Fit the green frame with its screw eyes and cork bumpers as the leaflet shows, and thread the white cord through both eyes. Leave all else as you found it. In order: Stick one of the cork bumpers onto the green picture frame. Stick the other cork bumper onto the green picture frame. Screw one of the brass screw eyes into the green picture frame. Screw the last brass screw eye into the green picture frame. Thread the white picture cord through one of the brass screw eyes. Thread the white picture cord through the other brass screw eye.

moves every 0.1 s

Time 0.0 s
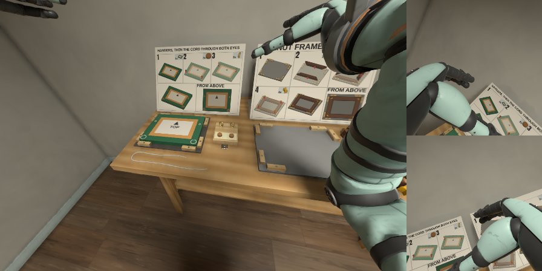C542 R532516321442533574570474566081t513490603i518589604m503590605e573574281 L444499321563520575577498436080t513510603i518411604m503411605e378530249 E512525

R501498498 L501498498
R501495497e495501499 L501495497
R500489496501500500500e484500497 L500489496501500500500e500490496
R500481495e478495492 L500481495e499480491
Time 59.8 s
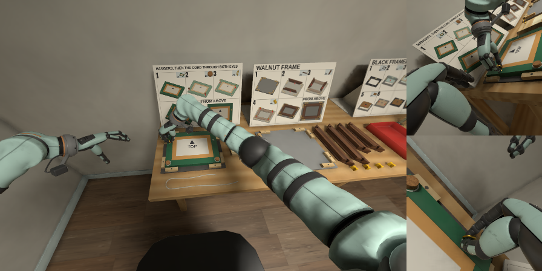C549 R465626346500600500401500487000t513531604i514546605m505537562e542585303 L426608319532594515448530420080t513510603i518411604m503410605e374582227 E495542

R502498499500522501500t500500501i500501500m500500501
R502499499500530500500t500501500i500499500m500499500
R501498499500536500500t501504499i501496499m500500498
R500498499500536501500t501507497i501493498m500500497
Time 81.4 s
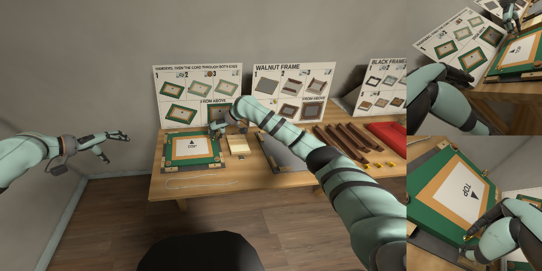C549 R517625351500600500400500510009t512523604i513552605m505537563e590589300 L426608319532594515448530420080t513510603i518411604m503410605e373582227 E495542

R498500503500491500500i499505501
R494502498500487500500
R495502497500490500500i499501500
Ri500499499
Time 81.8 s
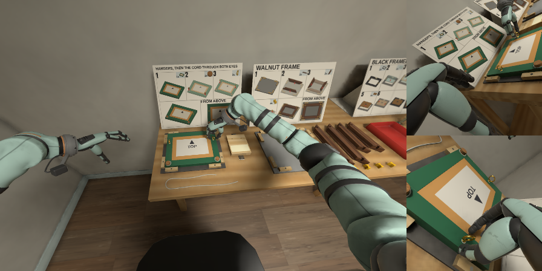C549 R515626352500600500400500495011t512523604i513557606m505537563e586588301 L426608319532594515448530420080t513510603i518411604m503410605e374582227 E495542

hold
Ri500499500
hold
hold
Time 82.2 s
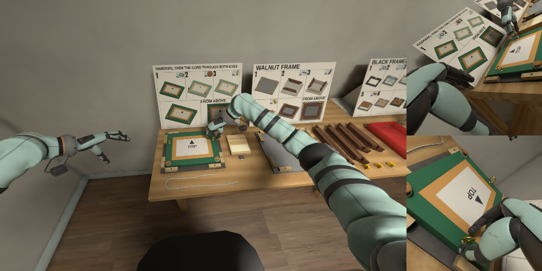C549 R515626352500600500400500495011t512523604i513556605m505537563e586588301 L426608319532594515448530420080t513510603i518411604m503410605e373582227 E495542

hold
R502499499
hold
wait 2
R500499500500494500500t500504501i500494500
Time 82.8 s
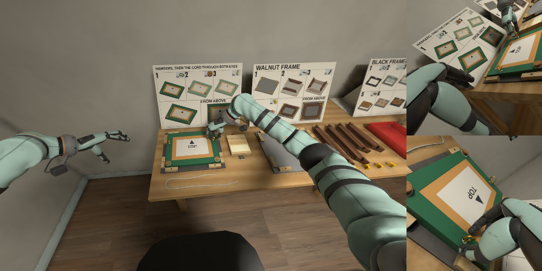C549 R516626352500600500400500495010t512523604i513556606m505537563e586588301 L426608319532594515448530420080t513510603i518411604m503410605e373582227 E495542

R499499500500489500500
R500499500500488500500t500504500i500494500
R500498499500489500500t500506500i500496500
R501498499500493500500t501505499i501495499m500500499
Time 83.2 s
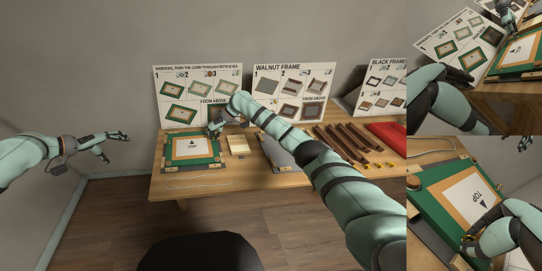C549 R515626352500600500402500478003t513528605i513550606m505537563e582587303 L426608319532594515448530420080t513510603i518411604m503410605e374582227 E495542

R501499499500496500500t500502500i500498500m499500500
R501499499501500500500t500501500
R501498499501504500500i500501500
R501498499500513500500
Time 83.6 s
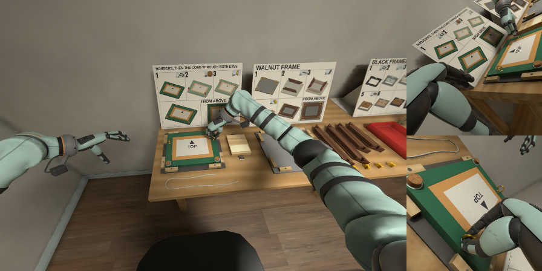C549 R515626352500600500403500477000t513530605i513548606m505537562e582587303 L426608319532594515448530420080t513510603i518411604m503410605e374582227 E495542

R501499499500524500500
R501499499500532500500
R501498498500537501500e519508488
R501498499501538501500
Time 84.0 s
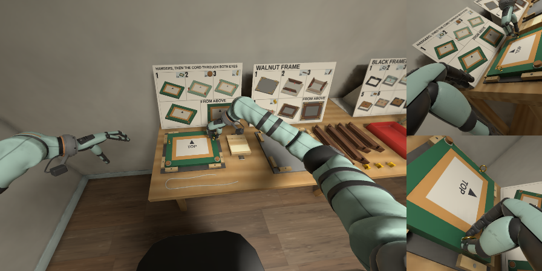C549 R515626352501600499403501522000t512530605i514548605m505537563e590590299 L426608319532594515448530420080t513510603i518411604m503410605e373582227 E495542

R501498499501537501500
R501499499500534501500t501501500
R501499499500531500500t502502500
R501498499500528500500i499498500
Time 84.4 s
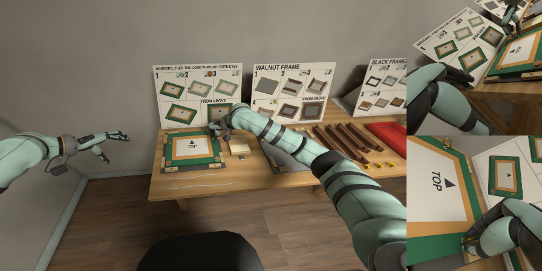C549 R515626352500600500427501568001t510529605i514549606m504537563e594591297 L426608319532594515448530420080t513510603i518411604m503410605e374582227 E495542

R501499499501525500500t504503499e493508498
R501499499501521500500t505504499
R501498499500518500500t506504499i500498499
R501499499500516500500t507504499
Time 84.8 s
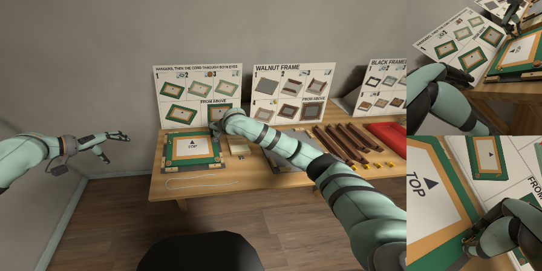C549 R515626352500600500452500588001t509529605i513549606m504537563e591594297 L426608319532594515448530420080t513510603i518411604m503410605e374582227 E495542

R501499500500514500500t508505499
R501498500500508500500
R501498499t510506499
Rt511507498
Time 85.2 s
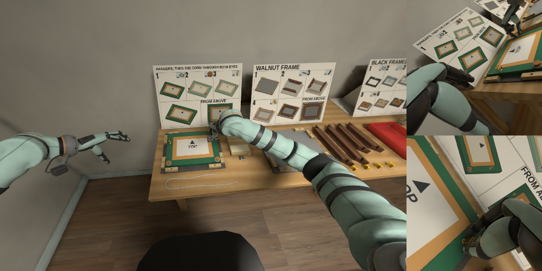C549 R515626352500600500464500593001t508529604i514548605m504537563e589594297 L426608319532594515448530420080t513510603i518411604m503410605e374582227 E495542

Rt512507498
Rt513508498i499498499
Rt514508498 Li499500500m500506500
Li498500500m500528495
Rt516509498 Li496500500m501547477
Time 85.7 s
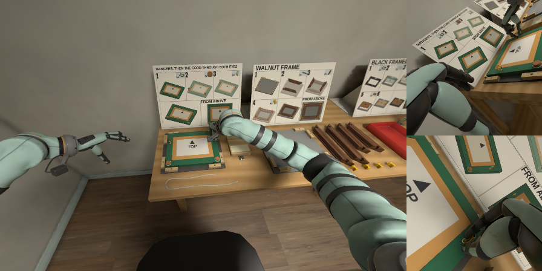C549 R515626352500600500463500593001t508529604i514548605m504537563e589594297 L426608319532594515448530420079t513510603i517411604m503427604e374582227 E495542

Li496500500m501544463
Rt517510498 Lm503526466
Rt518510497
Rt518511497 Lm500502493
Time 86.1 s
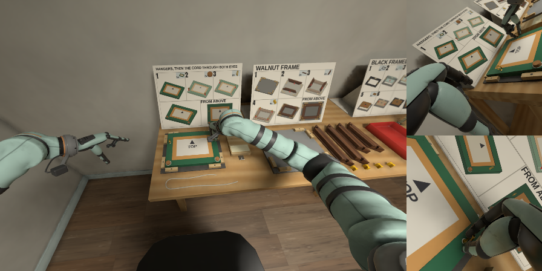C549 R515626352500600500463500593001t509529605i514548605m504537563e589594297 L426608319532594515448530420060t513511603i513412604m505463567e374582227 E495542

Rt519511496 Lm500501495
Rt520509496i498501500 L502499499t500498501i500503501
R501499499500497500500t520505496i497505500 L505499498500499500500t500492501i500508499m500500497
R501499499500491500500t521505496i497505500 L510500497499498500500t500489498i500512494
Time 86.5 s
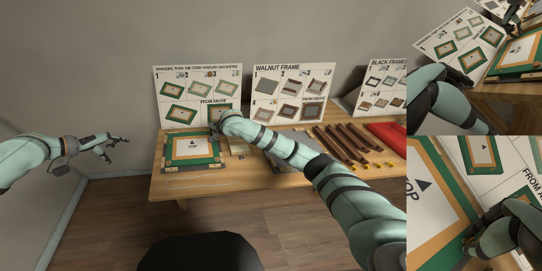C549 R515627352500600500459501591004t516527605i513550605m505537563e590594297 L427608319532594515449530419054t513507604i513419605m505463563e374582227 E495542

R501498500500482500500t521505496i497506500 L520502495498496500500t500488494i500512489
R502498500500474500500t501500500i497505500 L530504494498494499500i500510487
R502499499500466500500t490494503i498503500 L540506492496492499500i500510492e506512512
R502499499500462500500t488493503i499500500 L547506490495491498500t497502492i501510496e511522517
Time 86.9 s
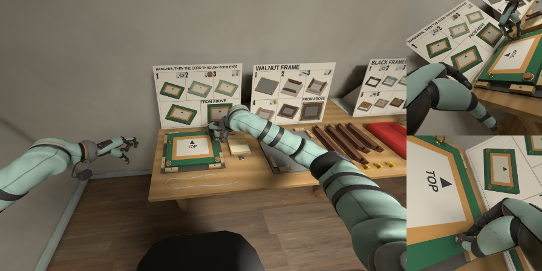C549 R515627352501600500424501566004t523529604i512555605m505537563e593591297 L441611317531594513458526413030t513491607i513433592m505463563e375584230 E495542

R501496500499463501500t488495502i500499500 L551505488495490498500i501510499e517530522
R501494500499468501500t492497501 L553505488495489498500t498501488i501511500
R502490500499478502500t492498500 L553505489495488498500t499494492i500505500
R504487499498490503500t497500500 L553505490495488497500t501490495i501505500
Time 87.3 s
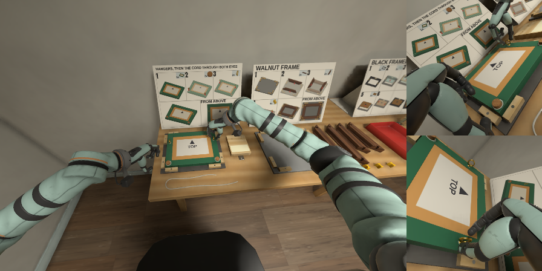C549 R515624352500600499405500532008t513525605i513553605m505537563e593588299 L461614313532594512472521406026t513492594i514443592m505463563e384599242 E495542

R508485499496505506500t499500500 L553505489495489497500t501490497i500504500
R512487498494517508500 L553505488495489498500t501491499e552536530
R516490498492526511500t501500500 L553505488495489499500t501490499i500502500
R519492498490531513500 L553505489495489499500t500494500
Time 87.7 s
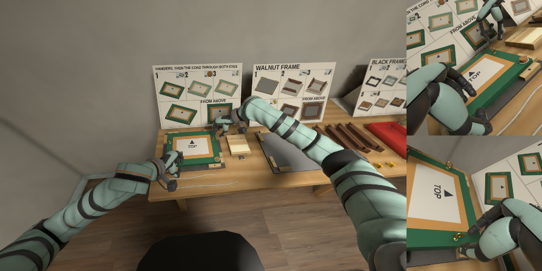C549 R521619352484598491418492557008t512525605i513553605m505537563e599587296 L487617308534594510491514401011t514479591i515447592m505463562e406614255 E495542

R520493498490532514500 L553505489495489498500t500499499i501505498m500500499
R519494498490531514500e521508479 L552506488495489498500t500502500i500501500m501500500
R517494497491529513500e517508480 L550507488495489498500t501498500m500500501
R515495497492525511500e513506483 L547509489496490498500t501496500m500500501
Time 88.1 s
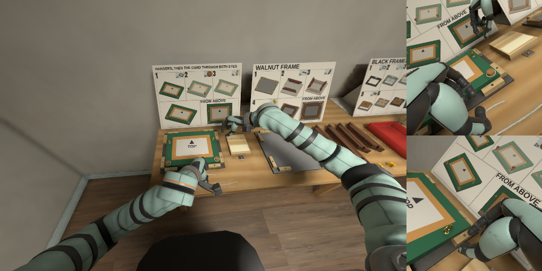C549 R528617351460591490454490588008t512525605i513553605m505537563e609590287 L510621304535593509508506401009t514477591i515448592m506463563e434624259 E495542

R510496498494518508500 L542512490496491498500t500498499i500500499
R505498499496512505500 L535516492497492499500t500494497i501506497m500500498
R502498499 L527518494498494499500t500499500i500499500m500500499
L520517495498496498500e511500500
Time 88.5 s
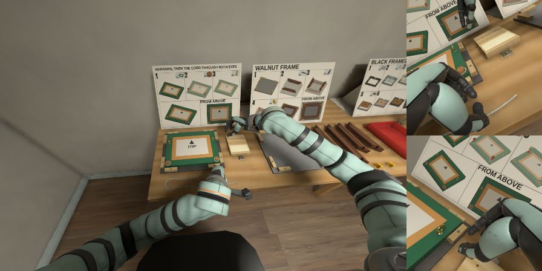C549 R530616351453588491468492595008t512525605i513553605m505537563e611591283 L525629302535593508519502402004t514473589i515450591m505463562e450625256 E495542

L512512496499497499500m500500501e505499502
L506507498499498499500e503499501
L502502498
hold
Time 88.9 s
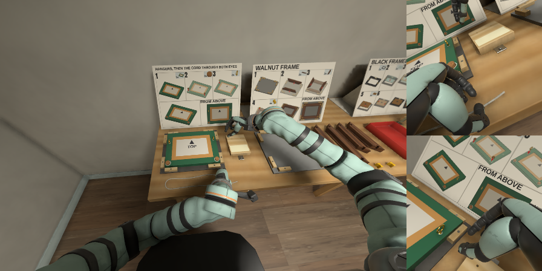C549 R530616351453588491468492594008t512525605i513553605m505537563e612591283 L528632301536593508522500402006t514474591i515447592m505464562e453625256 E495542

hold
hold
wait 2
R497498499 L499497499
hold
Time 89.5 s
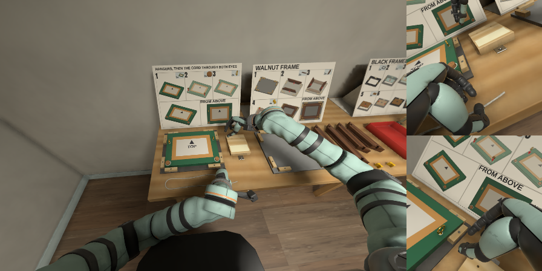C549 R530616351453588491468492594008t512525605i513553605m505537563e611591283 L527631301536593508522500402006t514474591i515447592m505464562e452625256 E495542

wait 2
Ri500502500
Rt500493501i499509501
Rt500481502i499522502
Rt500470500i499529500
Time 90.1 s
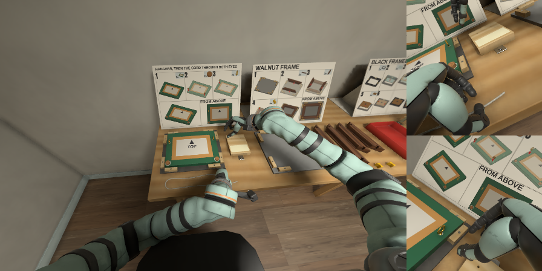C549 R530616351453588491468492594018t512519606i512562607m505537563e611591283 L527631301536593508522500402006t514474591i515447592m505464562e453625256 E495542

Rt501471498i501527497
hold
hold
Rt500496499m501500500
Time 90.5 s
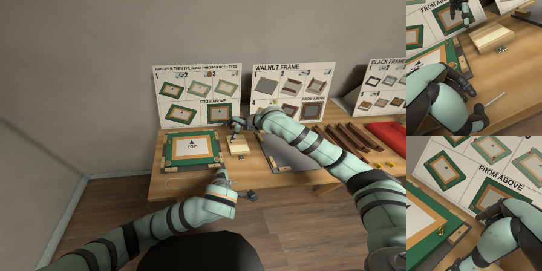C549 R530616351453588491468492594057t513492604i513587604m504537563e611591283 L527631301536593508522500402006t514474591i515447592m505464562e453625256 E495542

hold
L499500499
L501503500
L503506501
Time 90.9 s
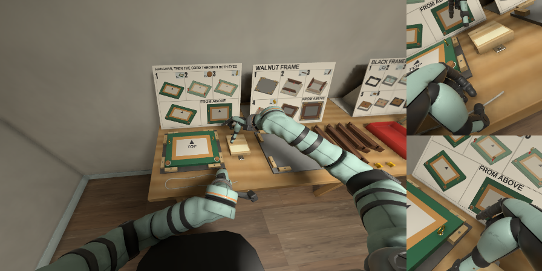C549 R530616351453588491468492594061t513490603i513589604m505537563e611591284 L528632301536593508522500402006t514474591i515447592m505464562e452625256 E495542

L504509501
L503509501
L501507500
L500504499
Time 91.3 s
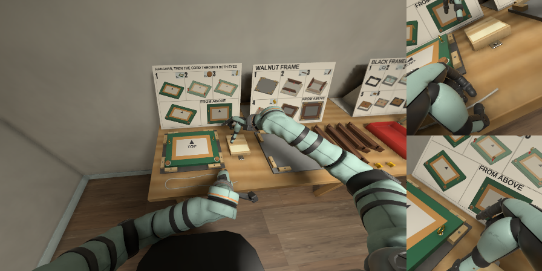C549 R530616351453588491468492594061t513490603i513589604m505537563e611591283 L529636302536593508522500402006t515474590i515447592m505464562e452625257 E495542

hold
R499498499
hold
hold
Lt500495501i500505501
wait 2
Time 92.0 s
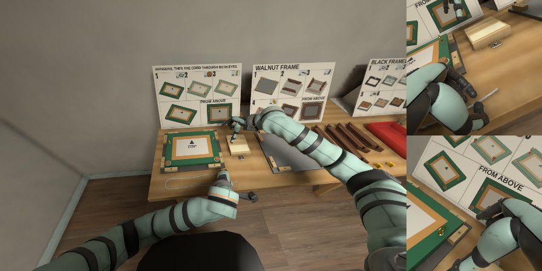C549 R530616351453588491468492594061t513490603i513589604m505537563e611591284 L529636302536593508522500402002t515471590i515450592m505464562e452625257 E495542

Li501505500
Lt500498500i501505500
Lt499498500i500505500
Lt499497500i500504500
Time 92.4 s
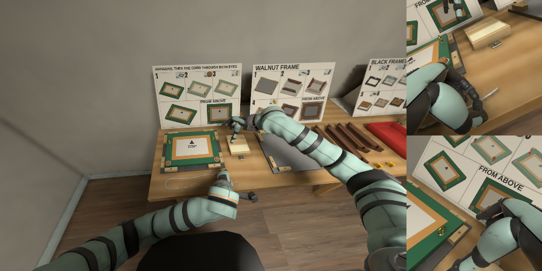C549 R530616351453588491468492594061t513490603i513589604m505537563e611591284 L529636302536593508522500402000t515468590i516455592m505464562e452625257 E495542

Lt499497500
Lt499496500i500503499
Li501505498
Lt500496500
Lt500499499i501502498
Lm500500498
Li500503498
Lm500500498
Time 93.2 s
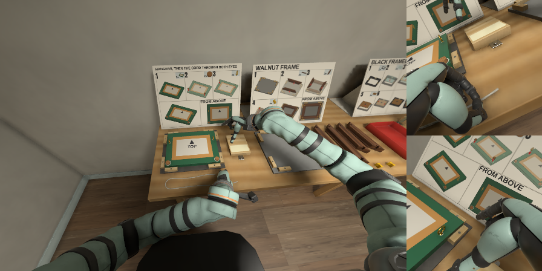C549 R530616351453588491468492594061t513490603i513589604m505537563e611591284 L529636302536593508522500402000t515467590i516457592m505463561e452625257 E495542

L499500499m500500498
hold
L499499499
L499496499
L497491499
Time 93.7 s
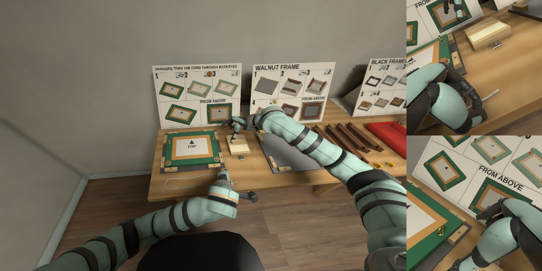C549 R530616351453588491468492594061t513490603i513589604m505537563e611591283 L529635302536593508521500402000t515467590i516457592m506463559e452625257 E495542

L494485500
L492483500e501499502
L492484500
L493489500
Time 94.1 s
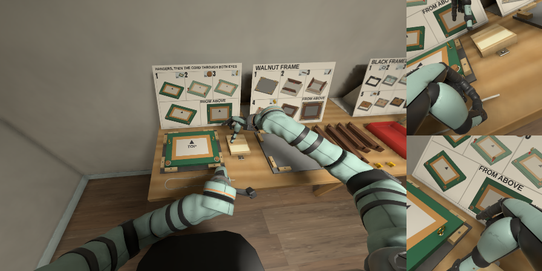C549 R530616351453588491468492594061t513490603i513589604m505537563e611591283 L526629302537593508521500402000t515467590i516457592m506463559e452625257 E495542

L496495499
hold
L499498499
hold
Rt500504501i500495501 L498497500
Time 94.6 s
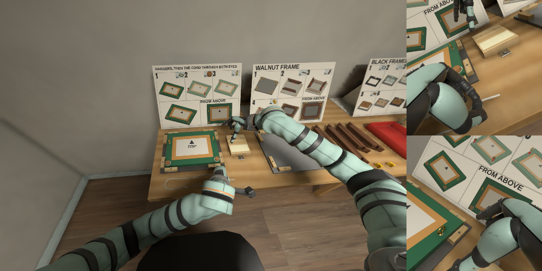C549 R530616351453588491468492594061t513490603i513589604m505537563e611591283 L526629302536593508522500402000t515467590i516457592m506463559e452625256 E495542

Rt500508500i500490499 L494495500
Rt500511496i500489496 L487491501
Rt500513490i500488489 L479487503500501500500
Rt500512487i500489488 L469486505e481501500
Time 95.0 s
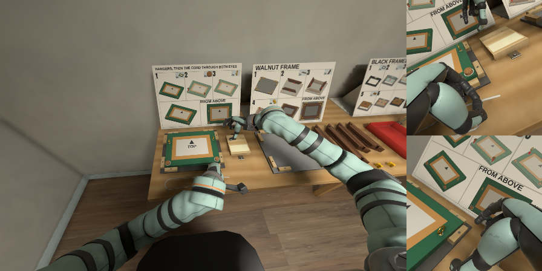C549 R529616351453588491468492594038t513504599i513573598m505537563e611591284 L519625304537593508520500402000t515467590i516457592m506463559e450626255 E495542

Rt500511490i500490491 L460487508499502499500e471500502
Rt500511494i500490496 L454489509499503498500e455495509
Rt501511498i501491499 L450492510499504497500e445491508
Rt501511499i501488500 L447494511498504497500e444489500
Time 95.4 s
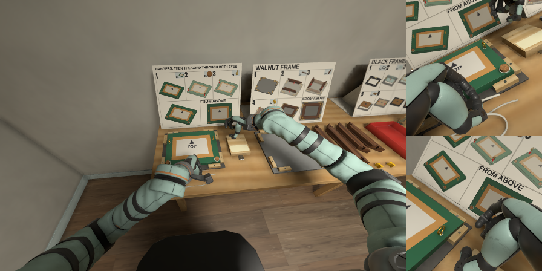C549 R530616351453588491468492594020t514517591i514561592m505537563e611591283 L498621308540591504516498401000t515468590i516457592m506463559e432624257 E495542

Rt501509500i501492500 L447495510498504497500e446488493
L448495510498505497500
Ri500497500 L448495510498505497500
R498499499500501500500t500499500i500498500 L448496512499503497500
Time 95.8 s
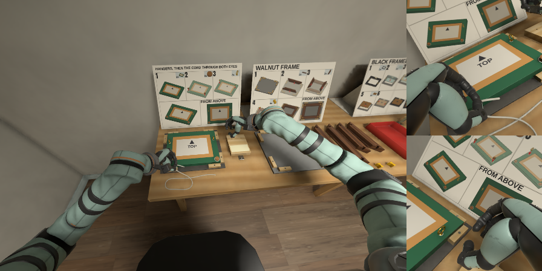C549 R530616351453588491468492594009t514524591i515554592m505537563e612591283 L476619312545589499508494401000t515468590i516457592m506463559e409618252 E495542

R494499498t500500498i501493497m500500498 L450497515500501497500
R487500498500501500500t500500499i500499500m499500500 L454498519501498497500
R478501498501502501500t500502499i500497499 L459500523502493497500e489497486
R470503498502503501500t501508498i501494498m500500499 L465503528504489497500
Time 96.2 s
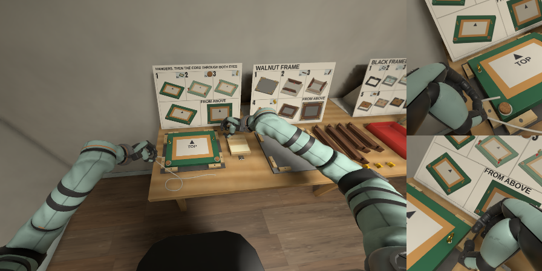C549 R522617351452588493471492595007t514525590i515551591m505537562e608593285 L456619322549587503514496401000t515468590i516457592m506463559e398613244 E495542

R462504497502503501500t500502501i500501501m500500501 L474506531504488497500
R458504496501504501500 L483508532504490498500
R457505496501504501500m500500501 L493510532503493499500
R456504496502504501500 L501511529502496500500
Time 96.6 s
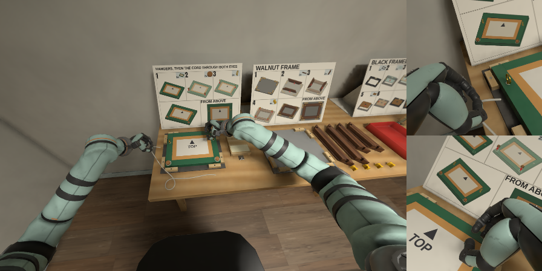C549 R504620349451587497476490597005t514527591i515552592m505537563e595600290 L450623336551585513526499403000t515468591i516457592m506463559e401615246 E495542

R456504496502504502500 L506510525
R457504496502504502500 L507508520501499500500
R457504496502504501500 L506505513
R459504496502503501500 L504502506
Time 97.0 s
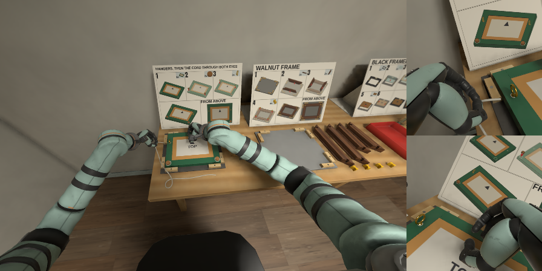C549 R487622348450586501481488597005t514526591i515552592m505537562e578606292 L452626343551585514527500404000t515468591i516458592m506463559e405616251 E495542

R463503496502503501500
R471503496502503501500 L502499499
R482502497 L502499499
R491500499501501501500
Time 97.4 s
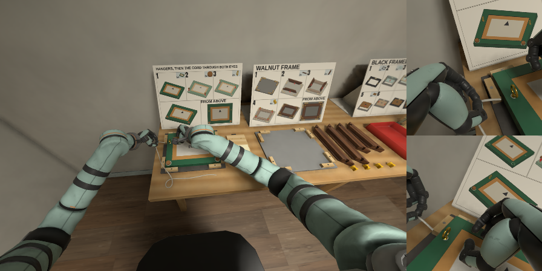C549 R473624347449586505485485598006t514526591i515552592m505537562e566608292 L452627344551585515527500404000t515468591i516458592m506463559e406616252 E495542

hold
hold
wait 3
R502499499 L502498499
hold
